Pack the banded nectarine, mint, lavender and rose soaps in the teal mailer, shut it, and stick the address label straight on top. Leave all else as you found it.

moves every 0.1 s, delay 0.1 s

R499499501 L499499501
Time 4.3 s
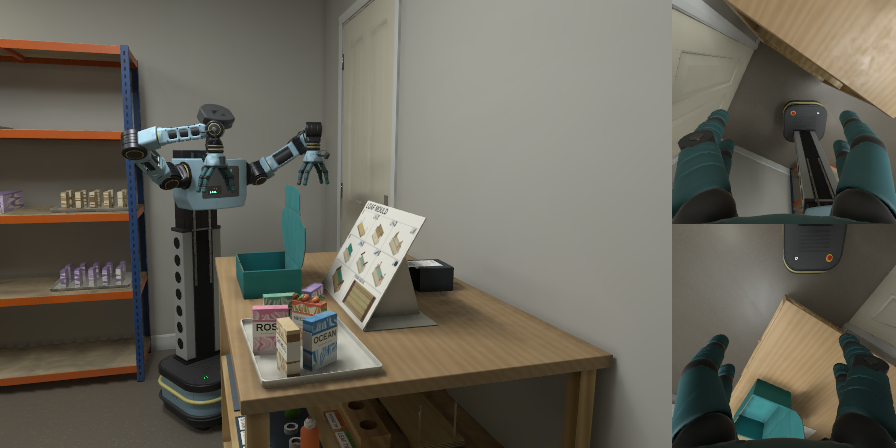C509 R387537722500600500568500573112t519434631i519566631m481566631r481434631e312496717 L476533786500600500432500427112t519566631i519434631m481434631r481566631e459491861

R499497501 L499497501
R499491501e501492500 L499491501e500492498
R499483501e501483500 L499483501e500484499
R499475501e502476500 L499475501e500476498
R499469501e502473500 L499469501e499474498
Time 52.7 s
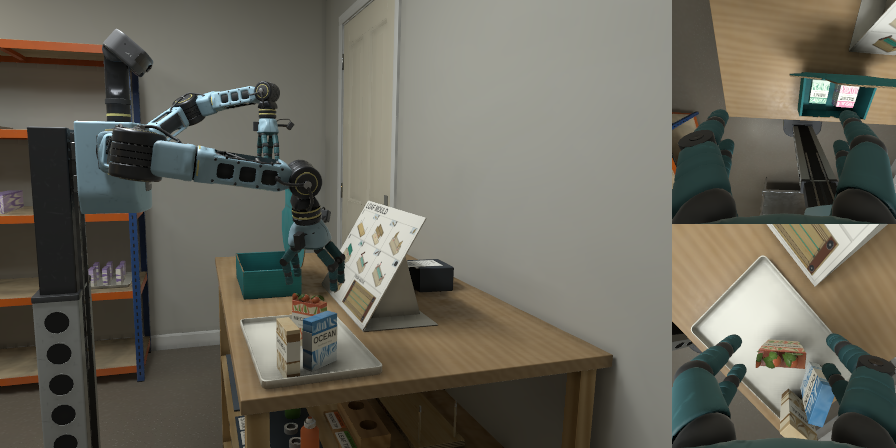C509 R492568508510596524591501459088t519448631i519552631m481552631r481448631e412504478 L443508678500600500532500405112t519566631i519434631m481434631r481566631e370466699

hold
hold
R497511501499504499500
R496523501499507499500
R496531501499507500500
R497531500500504500500
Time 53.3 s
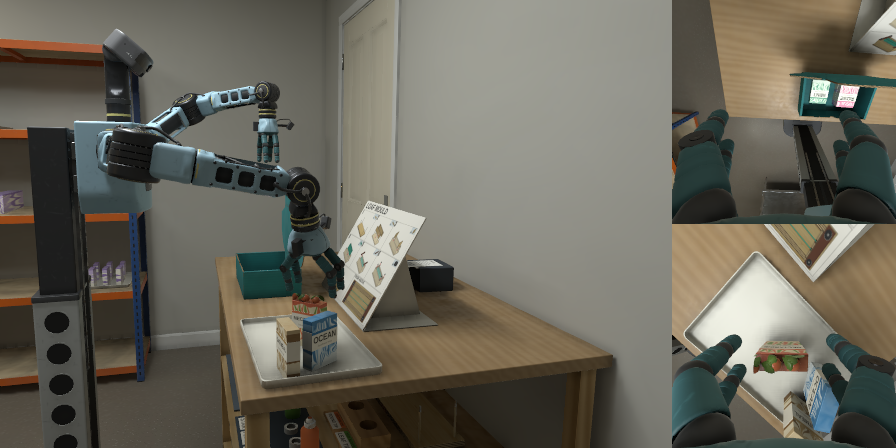C509 R492573508512597523589500454088t519448631i519552631m481552631r481448631e412504477 L443508678500600500532500405112t519566631i519434631m481434631r481566631e370466699

R498525500
R498519500
R499510501
hold
hold
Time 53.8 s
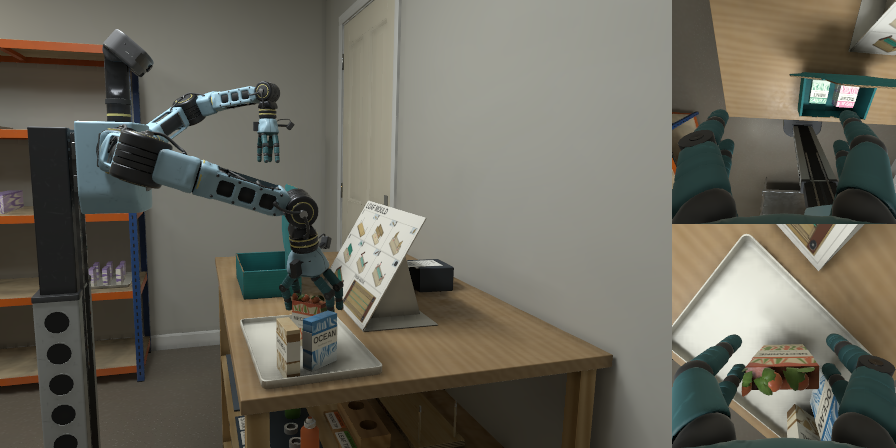C509 R491583508512597522588500452088t519448631i519552631m481552631r481448631e413506478 L443508678500600500532500405112t519566631i519434631m481434631r481566631e370466699

Rt500507500i500494500m500494500r500507500
Rt500513500i500488500m500488500r500513500
Rt500513500m500488500r500513500
Rt500506500i500489500m500489500r500505500
Rt500504500i500496500m500500499r500499500
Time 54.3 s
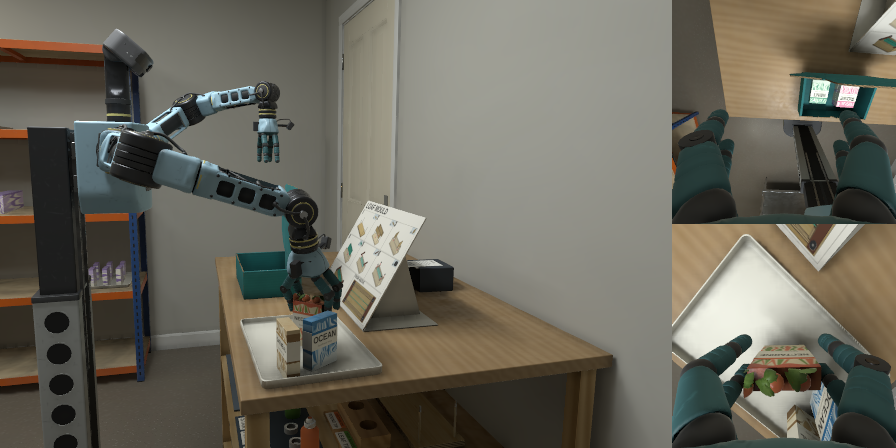C509 R491583508512597522588500452066t519461631i519542631m481543631r481458631e413506478 L443508678500600500532500405112t519566631i519434631m481434631r481566631e370466699

R498499500i500495500m500501500
Rt500506500i500494500m500492500r500510500
Rt500511499i500484498m500481499r500521499
Rt500517497i500475495m500471496r500530495
Rt500497500i500503500m500494500r500506500
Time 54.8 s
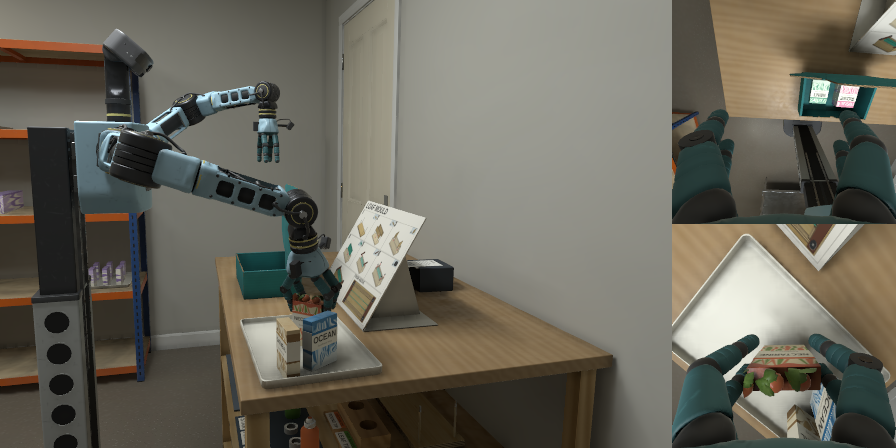C509 R491583508513597522588500452045t519469630i519530631m481542631r481459631e413506478 L443508678500600500532500405112t519566631i519434631m481434631r481566631e370466699

Rt500491501m500493500r500506500
Rr500507500
Rm500491500r500509500
Rm500490499
Rm500489499r500511499
Rm500488499r500512499
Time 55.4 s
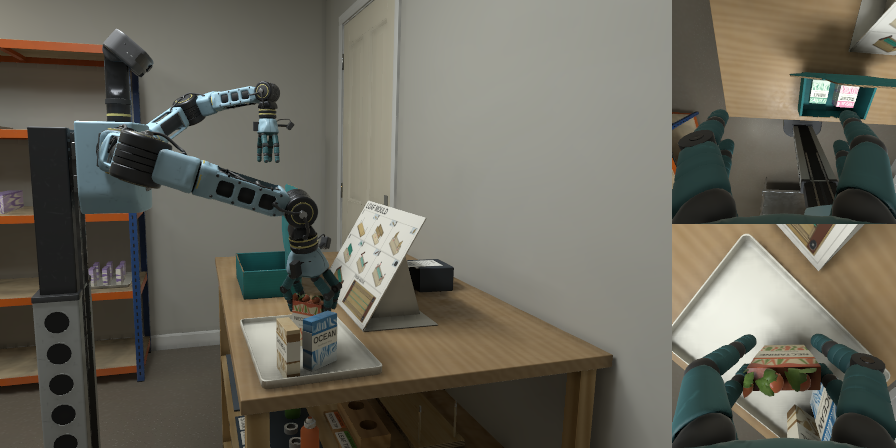C509 R491583508512597522588500452056t519464631i519536631m481542631r481458631e413506478 L443508678500600500532500405112t519566631i519434631m481434631r481566631e370466699

Rm500487499r500513499
Rm500486499r500514499
Rm500485499r500515499
Rm500484499r500516499
R499496501m500483499
R499483501m500482499r500517498
R500467501500501499500m500481498r500518498
R499449501m500480498r500519498
R498439501500500500500r500520498
R496433505500498501500m500479497r500521497
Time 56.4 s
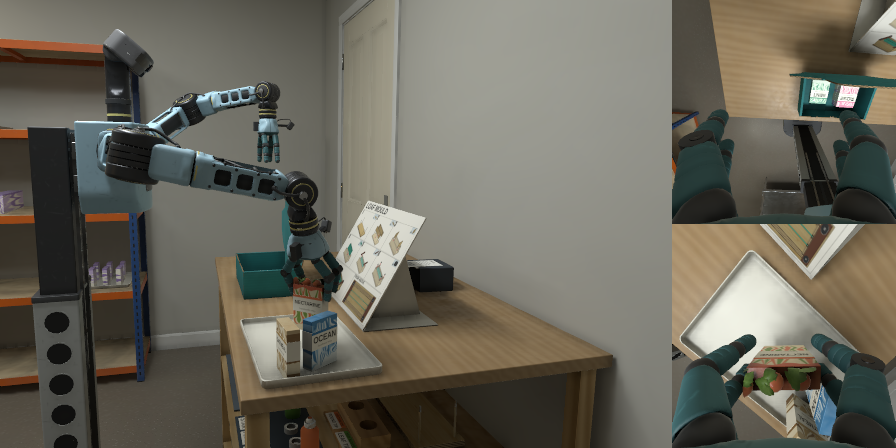C509 R492571508514597522587499451056t519464631i519536631m481541631r481458631e411504477 L443508678500600500532500405112t519566631i519434631m481434631r481566631e370466699

R494436513499493501500m500478497r500522497
R486453534496483502500m500477497r500523497
R476474555494472502500m500476497r500524497
R469490570492464503500r500525496
R466497576492460502500m500475496r500526496
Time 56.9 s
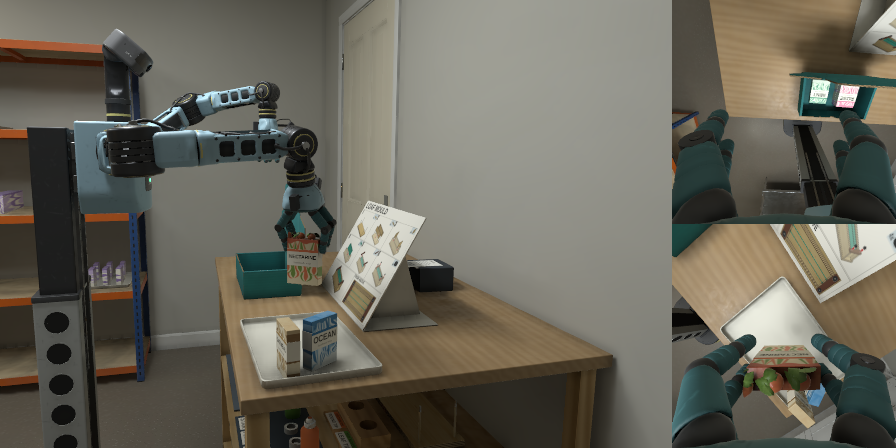C509 R486550521507598520596499472056t519464631i519536631m481541631r481459631e412502477 L443508678500600500532500405112t519566631i519434631m481434631r481566631e370466699

R466500578492459501500m500474496e531494522 Le502500499
R465502578492459500500m500473495r500527495
R466502577492460499500m500472495r500528495
R466503577492460498500m500471495r500529495
R467505578493460498500r500530495
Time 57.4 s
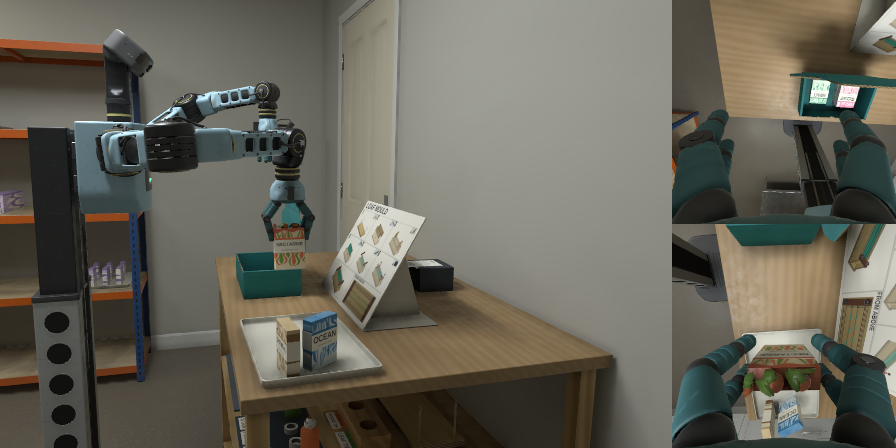C509 R472551554499600508595499532056t519464631i519536631m481541631r481459631e424500487 L443508678500600500532500405112t519566631i519434631m481434631r481566631e370466699

R468507579494459497500m500470494r500531494e540493554
R470508579495459496500m500469494
R472508579496460496500r500532493
R472509579497460495500m500468493r500533493
R472509579498460495500m500467493
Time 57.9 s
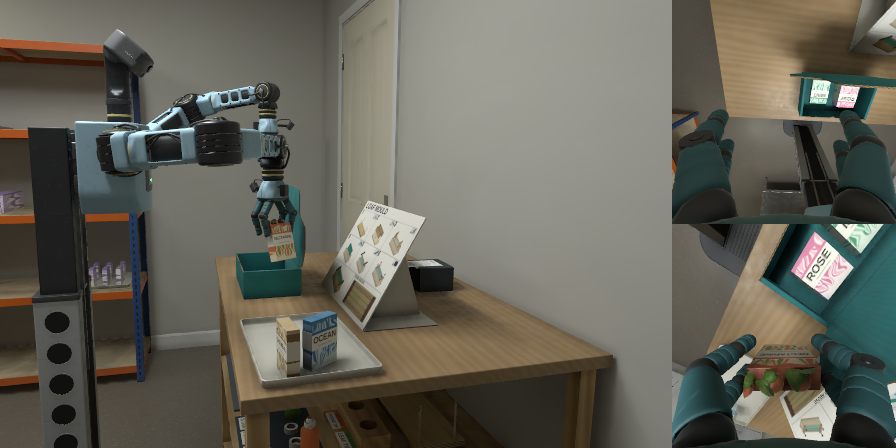C509 R459554587502600498560500580056t519464631i519536631m481541631r481459631e441498510 L443508678500600500532500405112t519566631i519434631m481434631r481566631e370466699

R471510578499459494500m500466492r500534492e513499573
R471509577499460494500m500465492r500535492
R472509575500461494500r500536492
R474508572501463494500m500464491r500536491
R478508561501468495500m500463491r500537491
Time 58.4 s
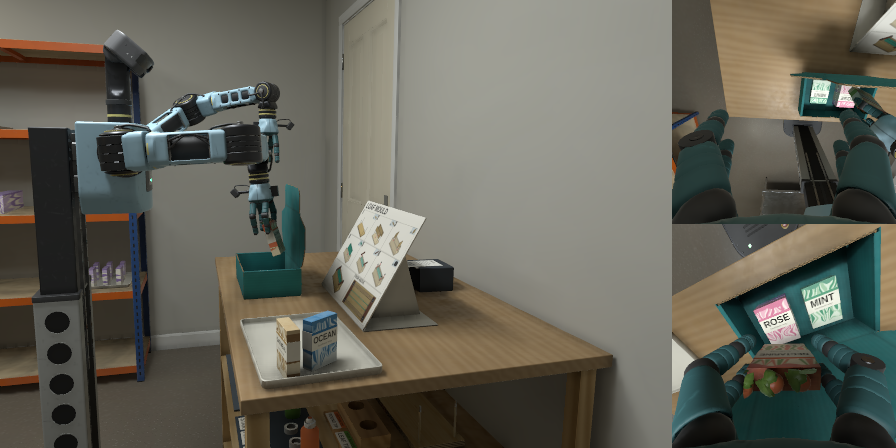C509 R448559621512599499504501600056t519464631i519536631m481541631r481459631e446498542 L443508678500600500532500405112t519566631i519434631m481434631r481566631e370466699

R482506548502474495500m500462491r500538491
R487504532502482497500m500462490r500538490
R492502518502489498500m500461490r500539490
R496500508m500460489r500540489
hold
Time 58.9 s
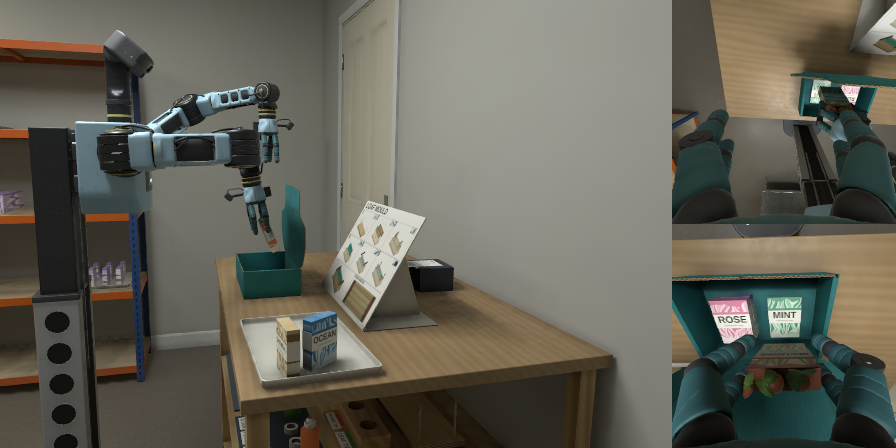C509 R442561639516599505473500596056t519464631i519536631m481541631r481459631e443500560 L443508679500600500532500405112t519566631i519434631m481434631r481566631e370466698

Rm500459488r500541488
hold
Rm500458488r500542488
R500501499
R507512500m500457488r500543488e499502504
R515525502e499509505
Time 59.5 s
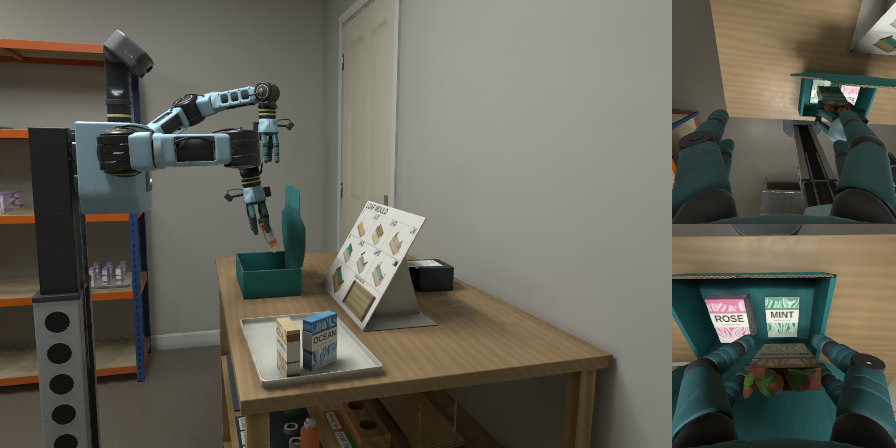C509 R442561639516599505472499596056t519464631i519536631m481541631r481459631e443500560 L443508679500600500532500405112t519566631i519434631m481434631r481566631e370466699

R521535503500500499500m500456487r500544487
R520538503
R509535500500500500500
R496530497499500502500
R483522494499500505500
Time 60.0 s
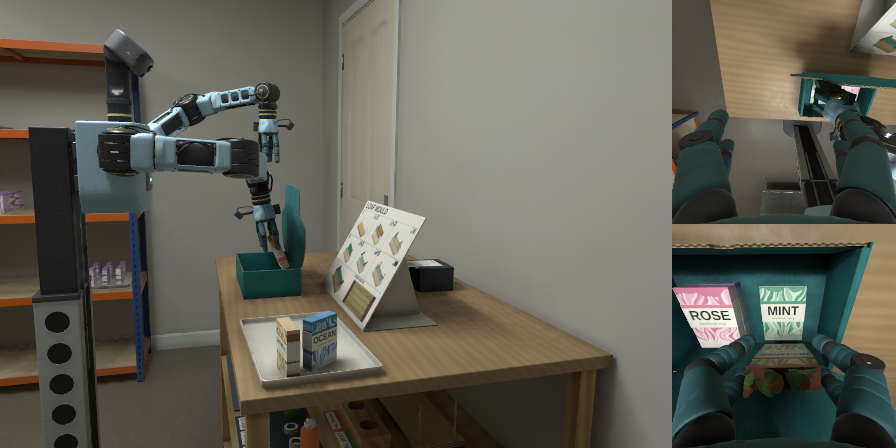C509 R448577641516599504472500596056t519464631i519536631m481541631r481459631e442506563 L443508679500600500532500405112t519566631i519434631m481434631r481566631e370466699

R476518492498500508500
R474520491497501511500
R478524493496501512500
R483527494497500512500
R487527495497500511500t500501500i500498500m500473496r500527496
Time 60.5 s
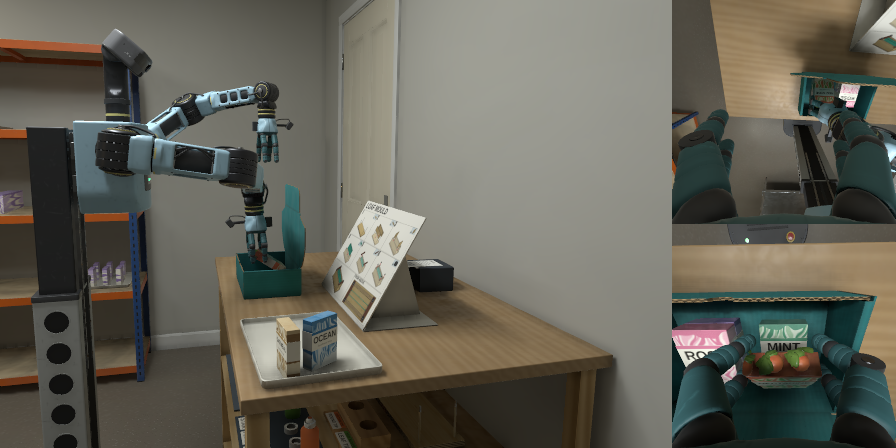C509 R439585638503600501473500596059t519462631i519538631m481541631r481459631e441513563 L442508678500600500532500405112t519566631i519434631m481434631r481566631e370466699

R492523496498500508500t500507499i500490499m500486499r500514499
R495517497498500506500i500488499m500489499r500511499
R497509498t500503500i500495500m500496500r500504500
Rt500499500i500501500m500499500r500499500
Rt500496500i500503500m500502500r500497500
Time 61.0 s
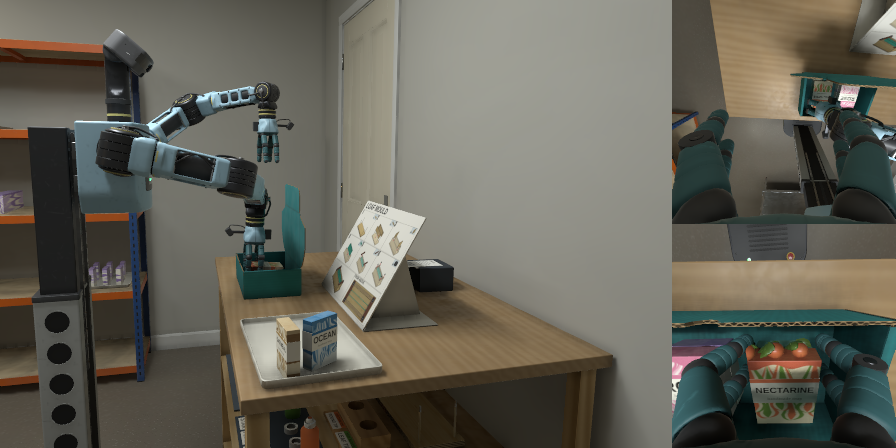C509 R436593637494600498472500596064t519460631i519541631m481543631r481458631e439519564 L443508679500600500532500405112t519566631i519434631m481434631r481566631e370466699

Rt500495500i500505500m500504500r500496500
Rt500484500i500515500m500514500r500485500
Rt500487500i500513500m500512500r500488500
Rt500491500m500508500r500492500
Rt500498500
